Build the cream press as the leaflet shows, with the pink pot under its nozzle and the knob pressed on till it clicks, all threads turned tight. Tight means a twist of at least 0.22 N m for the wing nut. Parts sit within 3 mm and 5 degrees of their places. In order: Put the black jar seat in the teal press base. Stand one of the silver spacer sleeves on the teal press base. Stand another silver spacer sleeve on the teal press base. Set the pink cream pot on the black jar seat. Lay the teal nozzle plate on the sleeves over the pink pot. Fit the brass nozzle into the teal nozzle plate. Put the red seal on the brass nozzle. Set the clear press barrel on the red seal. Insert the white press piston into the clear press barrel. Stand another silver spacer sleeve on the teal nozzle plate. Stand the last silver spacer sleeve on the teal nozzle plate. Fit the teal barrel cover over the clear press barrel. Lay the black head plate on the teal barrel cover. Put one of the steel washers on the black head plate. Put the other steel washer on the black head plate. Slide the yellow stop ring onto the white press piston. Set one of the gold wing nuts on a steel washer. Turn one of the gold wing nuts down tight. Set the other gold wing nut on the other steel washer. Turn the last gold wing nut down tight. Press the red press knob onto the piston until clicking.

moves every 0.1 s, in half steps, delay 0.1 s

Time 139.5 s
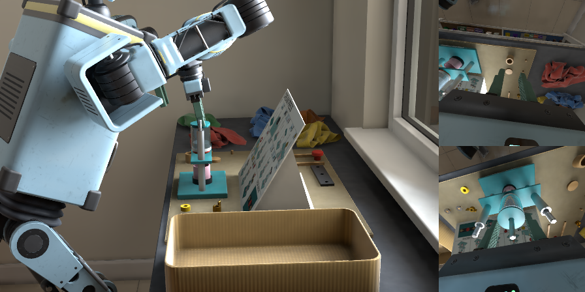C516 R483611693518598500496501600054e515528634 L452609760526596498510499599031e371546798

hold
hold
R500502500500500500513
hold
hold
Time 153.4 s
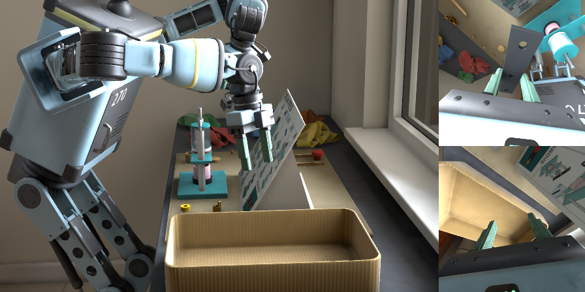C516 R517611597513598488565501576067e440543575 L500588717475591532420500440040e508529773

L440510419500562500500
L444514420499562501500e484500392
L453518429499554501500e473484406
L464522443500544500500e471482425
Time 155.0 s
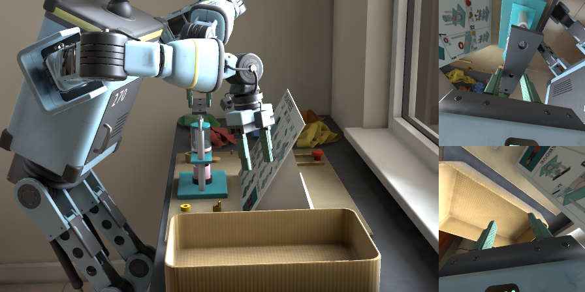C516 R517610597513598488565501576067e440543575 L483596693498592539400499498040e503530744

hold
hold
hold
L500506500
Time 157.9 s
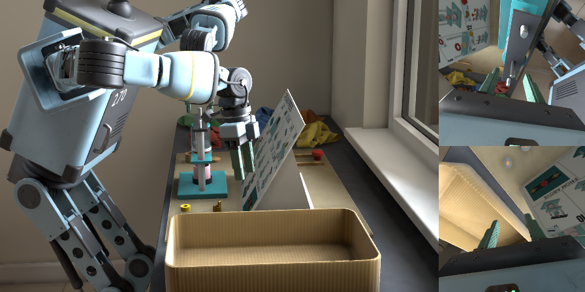C516 R507623610510599494527503596054e439547573 L483599698501592538400499505052e505531749

R445568573501430510500 L503530589494548503500
R445568570501430513494 L504542596494550503500
R447568569501428513500e530520513 L511546595494550503500e514518589
R450566566501432510497e534520517 L523546592494552503500e509520601
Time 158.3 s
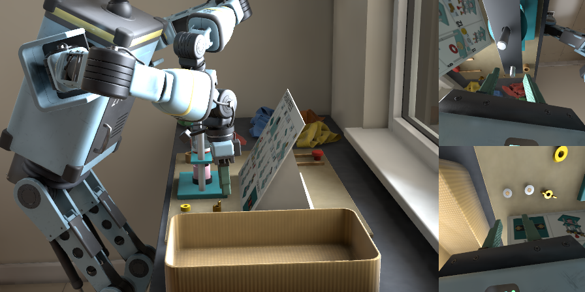C516 R495638625504600498474502596042e443552575 L484607718513594531409499541052e509534767

R458562555503444509500e534524517 L537544584496552504500e506526609
R468554539501462507500e528524515 L551542573497554506500e497532612
R484538521500482503500 L567538560497554506500e487528613
R493522510 L579538552497554506500
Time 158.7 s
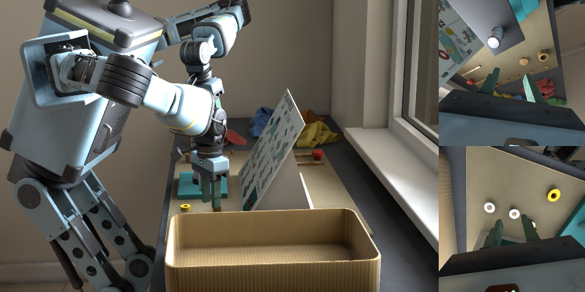C516 R488649634499600500446500584039e449557578 L495616734521595521432499573052e508540791

R499508501 L587536546498554507500
L591534545498554507500
L594534545496554507500e461522586
L594534545496556507500
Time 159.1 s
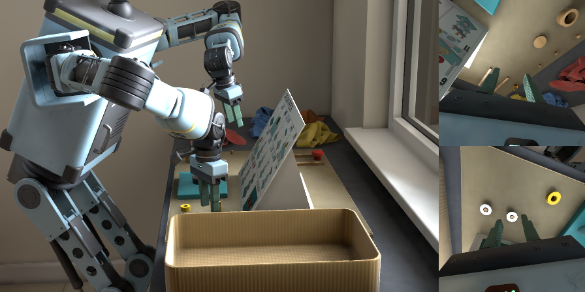C516 R488650634499600500446500584039e450557578 L514624745522597511466497594052e501546812

L596534544497556506500
L593534544498556507500
L589532539498560507500
R500500500 L576528535497556506500
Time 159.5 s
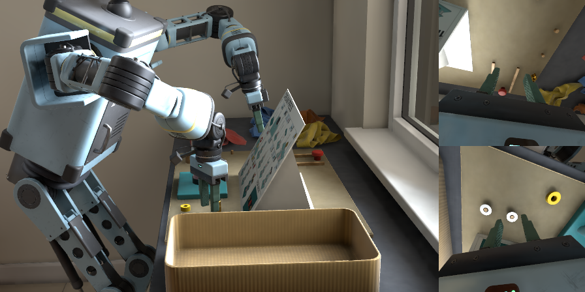C516 R488650634499600500447500585039e450557578 L534631755519598501507498600052e496551822

L553522526497532503500e496508507
L534512515e500498500
L515504504501502499500
hold
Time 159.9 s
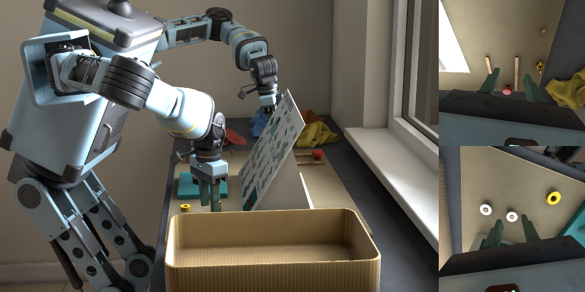C516 R488650634499600500447500585039e450557579 L542635759518598497522499598052e495552822

hold
hold
R500504500
R500510500
R499518501
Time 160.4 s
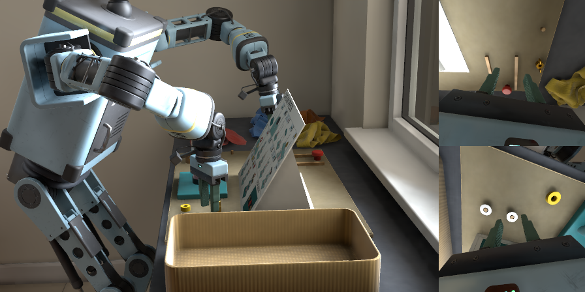C516 R488651634499600500447500585039e450558579 L542635759518598498522498598052e495552822

R499522501500498500500
R499520501
R500512500
R501506499
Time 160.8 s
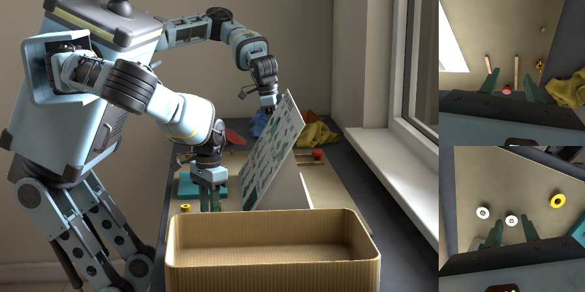C516 R487655634499600500446500584039e451560579 L542635759518598498522498598052e495552822

R500502500
hold
R500500500500500500477
hold
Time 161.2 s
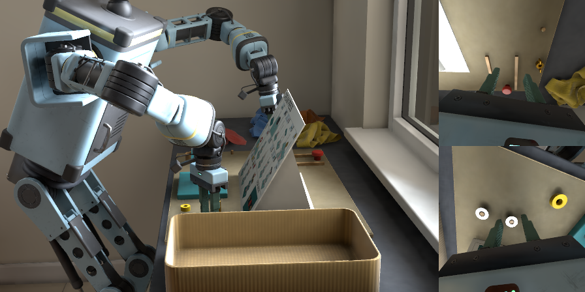C516 R487655634499600500446500584039e451560579 L542635759518598498522498598052e495552822

R500500500
hold
hold
hold
R501488501500500500490
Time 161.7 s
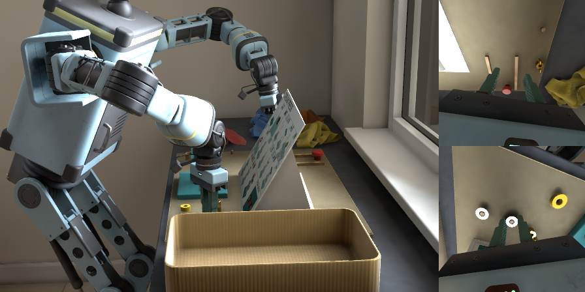C516 R488655634499600500446500584024e451560579 L542635759518598498522498598052e495552822

R501472504
R504450516500502500500
R505430528501504501500
R511418543501510501500e517456514
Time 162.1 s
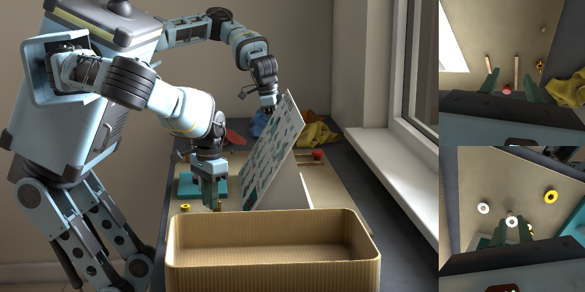C516 R488645637499600500447499585024e451556579 L542635759518598498522498598052e495552822

R512412552500516500500e525450523
R513410560499516501500e531452532
R515410561500514500500e529454533
R515412561500514500500e529452536
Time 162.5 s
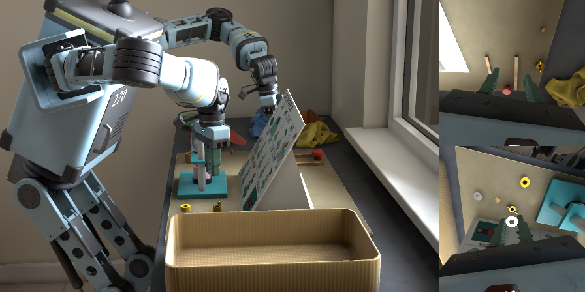C516 R491626649499600500457500590024e457545585 L542634759518598497522498598052e495552822

R512416561501514501500e526454539
R515410561500516500500e525448543
R512414561500516500500e523454544 L499502501
R509414567500514500500e523452550
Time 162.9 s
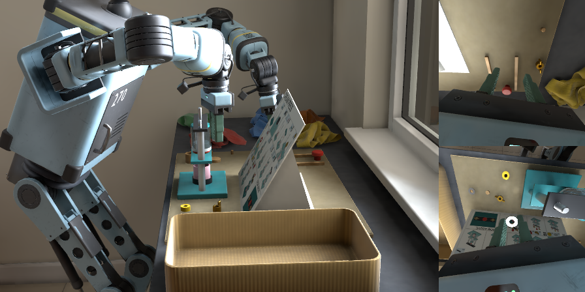C516 R494607662499600499468500595024e462535594 L542635759518598498522498598052e495552822

R505424574500516500500e526452558
R495444583500516500500e529460564
R486460592500516500500e532466573
R476482596501516501500e532474575
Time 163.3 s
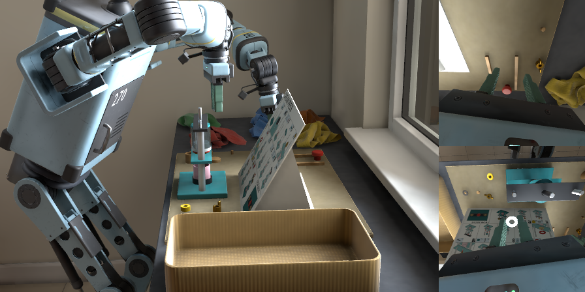C516 R493594680499600499479501598024e468526608 L542635759518598498522498598052e495552822

R468498599501516501500e530478580
R463512600501516499500e530486585
R461518597501514499500e527492588
R465524584500512500500e522496579
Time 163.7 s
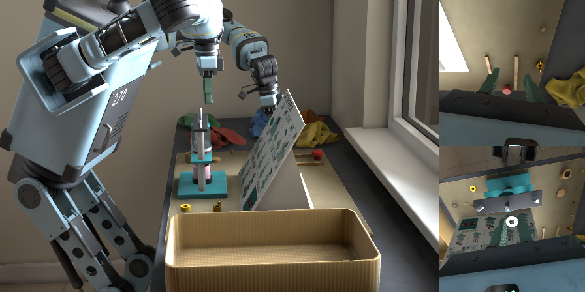C516 R485596701499600499491501600024e474522627 L542635759518598498522498598052e495552822

R472526566500510500500e516500565
R484522541e509502541
R491516520503502500500
R497508506
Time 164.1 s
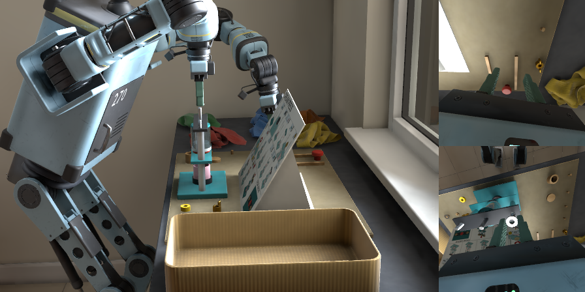C516 R481600711499600499496501600024e476522637 L542635759518598498522498598052e495552822

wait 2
R500500500
hold
R500504500499500501500
R500508500
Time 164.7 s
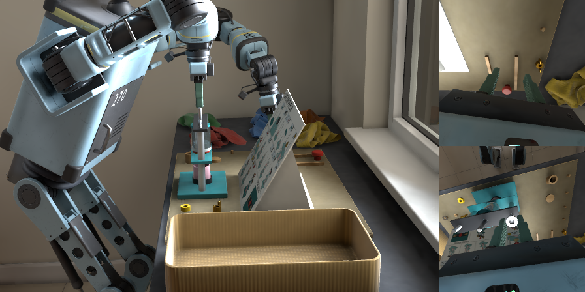C516 R481601711499600499496500600024e477523637 L542635759518598498522498598052e495552822

R501512499
R501512499
R500516500
R499520501
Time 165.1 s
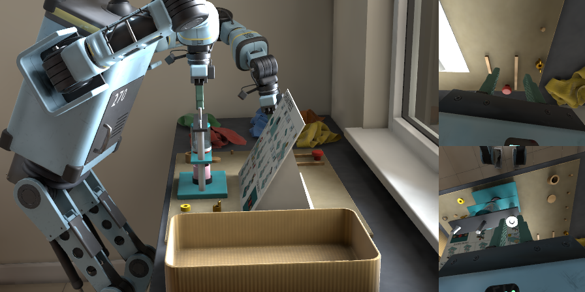C516 R481603711499600499496501600024e477524638 L542635759518598498522498598052e495552822

R500522500
R500522500
R500516500
R500510500
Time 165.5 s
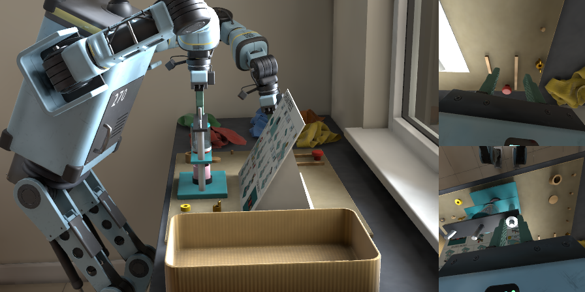C516 R481608711499600499496501600024e479526639 L542635759518598498522498598052e495552822

hold
hold
R500500500500500500500
hold
hold
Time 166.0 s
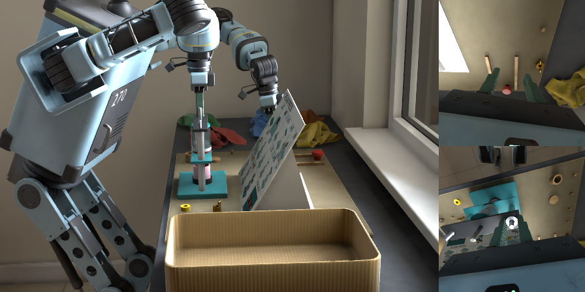C516 R481608711499600499496501600024e479526639 L542635759518598498522498598052e495552822

hold
R500500500500500500512
hold
hold
hold
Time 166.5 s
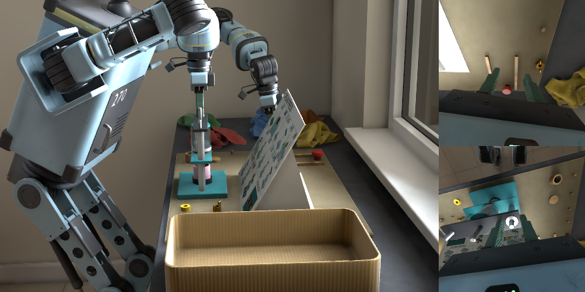C516 R481608711499600499496501600036e479526639 L542635759518598498522498598052e495552822

R500496500
R500486500
R500468494
R500446483
R502438465
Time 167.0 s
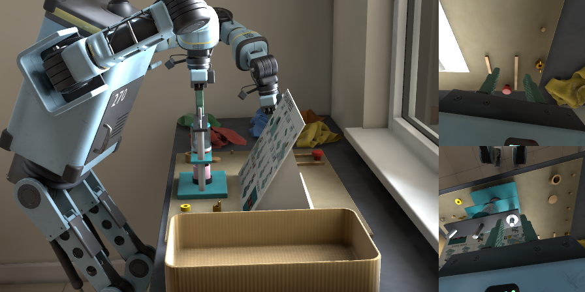C516 R481603710499600499496501600036e477523636 L542635759518598498522498598052e495552822

R505450436
R507468412e467486415
R507486395e462496403
R507496390e457508399
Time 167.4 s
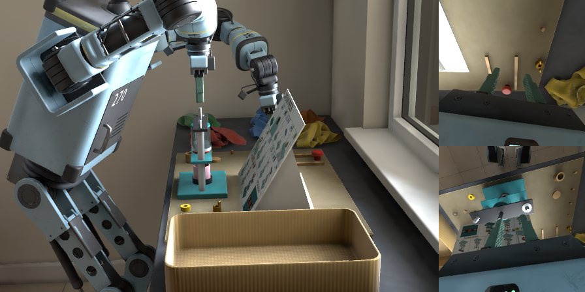C516 R482594695499600499496501600036e470520618 L542635759518598498522498598052e495552822

R509502388e453516400
R509504388e447520406
R508510391e445526412
R507522393499502501503e444532420
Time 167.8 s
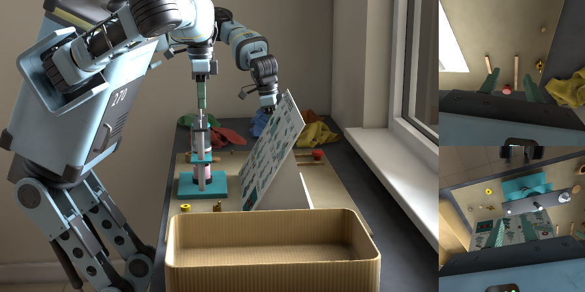C516 R484594671499600500496500600036e459525597 L542635759518598498522498598052e495552822

R507538398e447538429
R507554407e453544437
R507570418
R507580427499500499500
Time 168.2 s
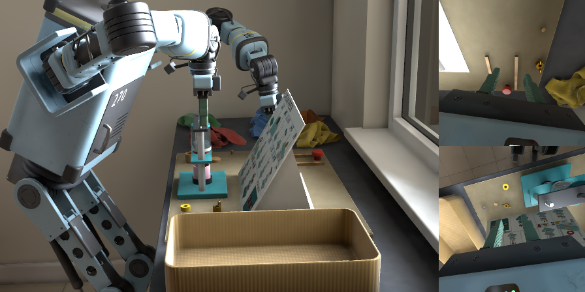C516 R486603650498600500496500600039e449535583 L542634759518598498522498598052e495552822

R505588434
R505590436
R505590436e476544476
R505592436e476538478
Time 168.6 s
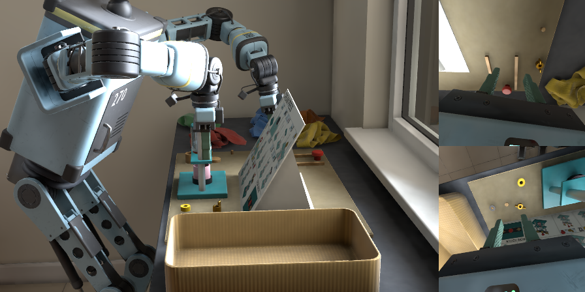C516 R487622636499600500496500600039e443546576 L542635759518598498522498598052e495552822

R505590436
R504588441
R505578451
R503568463
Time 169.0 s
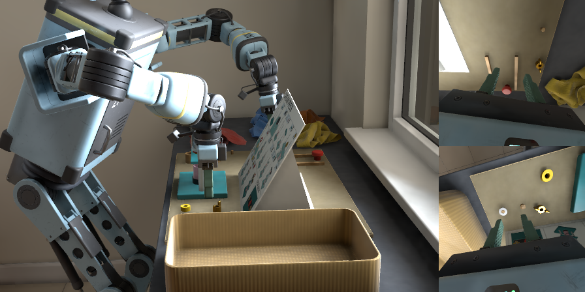C516 R488642623499600500496500600039e439555573 L542634759518598498522498598052e495553822

R502544479e494530497
R500524492e496524499
hold
hold
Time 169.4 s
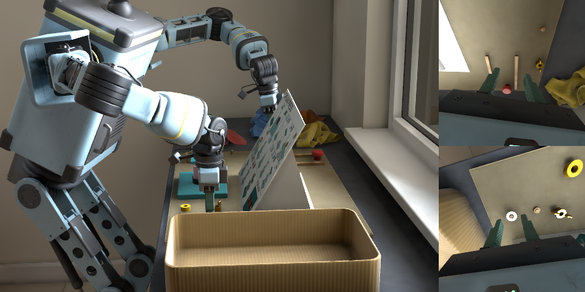C516 R488650619499600500496500600039e439560572 L542635759518598498522498598052e495552822

R500498500
hold
R500502500
R500506500
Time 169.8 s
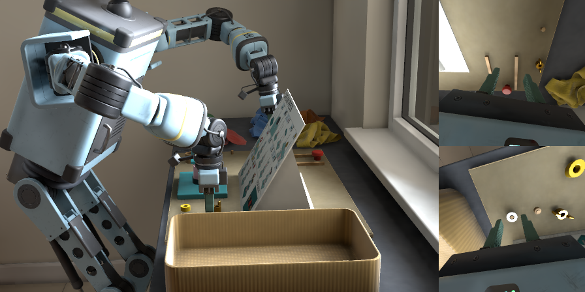C516 R488650619499600500496500600039e439560572 L542635759518598498522498598052e495552822

R500514500
R500520500
R500520500
R499516501
